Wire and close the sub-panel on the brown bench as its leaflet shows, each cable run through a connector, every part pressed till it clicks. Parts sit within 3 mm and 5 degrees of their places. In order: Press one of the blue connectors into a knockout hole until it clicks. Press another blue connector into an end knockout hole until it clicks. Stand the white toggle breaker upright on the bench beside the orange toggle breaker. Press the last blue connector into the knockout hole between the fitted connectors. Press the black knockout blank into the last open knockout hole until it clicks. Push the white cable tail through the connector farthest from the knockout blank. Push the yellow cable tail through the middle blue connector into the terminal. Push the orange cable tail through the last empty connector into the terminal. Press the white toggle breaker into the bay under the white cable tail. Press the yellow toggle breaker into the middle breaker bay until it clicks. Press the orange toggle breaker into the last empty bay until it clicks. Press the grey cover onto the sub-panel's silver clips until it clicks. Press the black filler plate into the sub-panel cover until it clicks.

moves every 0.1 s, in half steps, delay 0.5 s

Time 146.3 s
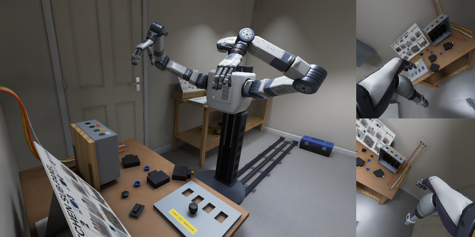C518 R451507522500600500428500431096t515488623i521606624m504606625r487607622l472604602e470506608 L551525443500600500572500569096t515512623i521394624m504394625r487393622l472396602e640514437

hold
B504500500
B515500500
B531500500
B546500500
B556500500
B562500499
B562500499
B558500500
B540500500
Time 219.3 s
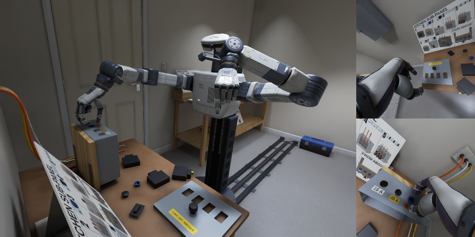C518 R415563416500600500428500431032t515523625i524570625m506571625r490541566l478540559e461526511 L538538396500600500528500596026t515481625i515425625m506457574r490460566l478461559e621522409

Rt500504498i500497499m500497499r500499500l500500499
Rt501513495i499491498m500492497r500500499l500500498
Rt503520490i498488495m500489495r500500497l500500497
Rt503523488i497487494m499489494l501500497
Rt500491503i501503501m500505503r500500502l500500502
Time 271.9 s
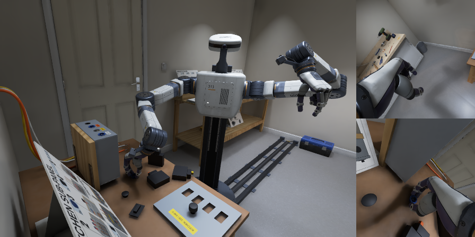C518 R458618408500600499415500552021t515527624i524563625m507563625r490540561l479540556e460555474 L620538401500600500473500596026t515481625i515425625m506457574r490460566l478461559e684522456

R500476500
R500448500500498500500e489466502
R496416499500496500500e485436501
R494398500500492500500e482412502
R494390500503490499500e488400504
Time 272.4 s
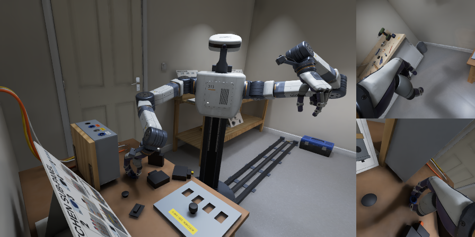C518 R458618408500600499415500552021t515527624i524563625m506563625r490541559l478541553e460555474 L620538401500600500473500596026t515481625i515425625m506457574r490460566l478461559e684522456

R494390500503490499500e496398505
R492386497500490500500e500394511
R491392501500490500500e505400515
R487386500500488500500e511398517
R481388500500486500500e508418520
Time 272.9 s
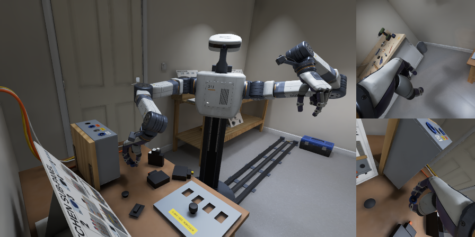C518 R457598408500600500412500548021t515527624i524563625m506563625r490541559l478541553e457539474 L620538401500600500473500596026t515481625i515425625m506457574r490460566l478461559e684522456

R468400499500482500500e498446525
R448414498500476500500e485462531
R420450497502468501500e472480537
R399482498502464501500e462498542
R391502497500464500500e460508541
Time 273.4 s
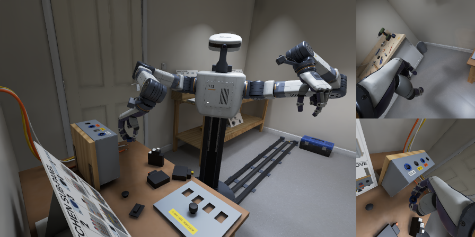C518 R454570408500600500408500538021t515527624i524563625m506563625r490541559l478541553e458514478 L620538401500600500473500596026t515481625i515425625m506457574r490460566l478461559e684522456

R397508497498468499500e459522537
R430514499499478502500
R464522500499490502500
hold
hold
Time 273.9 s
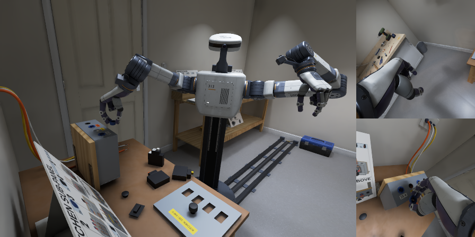C518 R434558408500600501401500512021t515527624i524563625m506563625r490541559l478541553e451510487 L620538401500600500473500596026t515481625i515425625m506457574r490460566l478461559e684522456

hold
R500502500
hold
hold
R500506500
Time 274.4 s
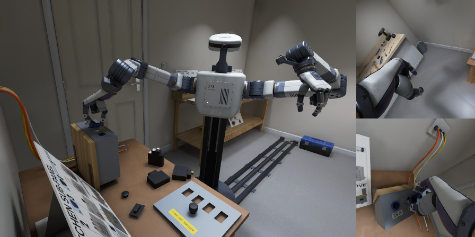C518 R424561407500600500400500502021t515527624i524563625m506563625r490541559l478541553e447513490 L620538401500600500473500596026t515481625i515425625m506457574r490460566l478461559e684522456

R498512499t499506498m501498499r500501500
R498518499
R498518499
R500514500
R499510502
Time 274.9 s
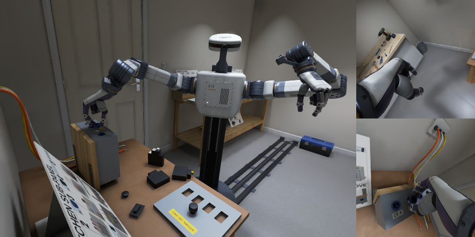C518 R424561407500600500400500502021t515527624i524563625m506563625r490541559l478541553e447513490 L620538401500600500473500596026t515481625i515425625m506457574r490460566l478461559e684522456

Rt502506499
hold
hold
Rt501504499i500498499
Rt500501500i500499500m500499500
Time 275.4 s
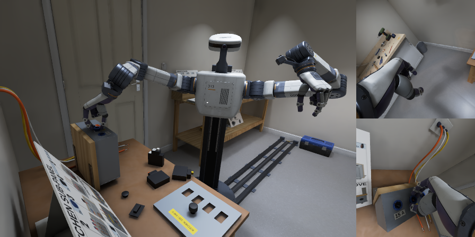C518 R424565407500600500400500502021t514527624i524563625m507563625r490542559l478541553e447515490 L620538401500600500473500596026t515481625i515425625m506457574r490460566l478461559e684522456

Rt500499500i500501500m500501500
Rt500497500i500503500m500503500
Rt500496500i500504500m500504500
Ri500505500m500505500
Rt500499500i500504500m500504500r500500502l500499502
